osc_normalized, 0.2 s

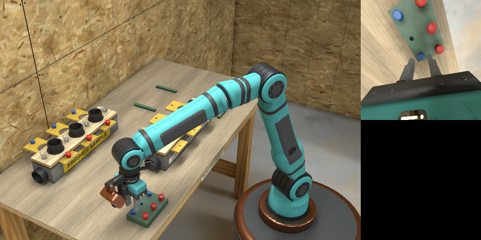R 499 617 64, -1 0 -100, -95 30 1, 34. Base. Camera -120 1549 1157, 35 -75 -56, -91 -42 -1

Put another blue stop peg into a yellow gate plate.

[-0.001, 0.002, -0.076, 0.000, 0.000, 0.000, 0.39, 0.000, 0.000, 0.000]
